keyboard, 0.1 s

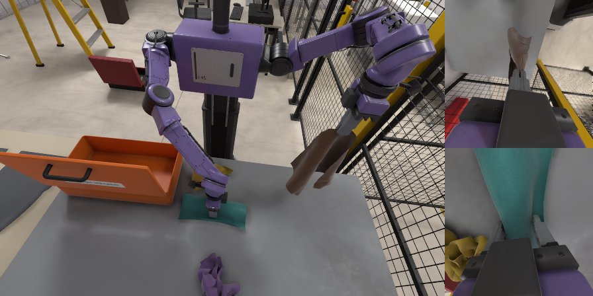R 4 792 326, 0 100 0, -15 0 -99, 60. L 341 378 377, 0 100 1, 15 -1 99, 2. Base. Camera 1657, 4 78 62, 100 -4 0

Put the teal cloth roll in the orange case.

R> x2 L> x2
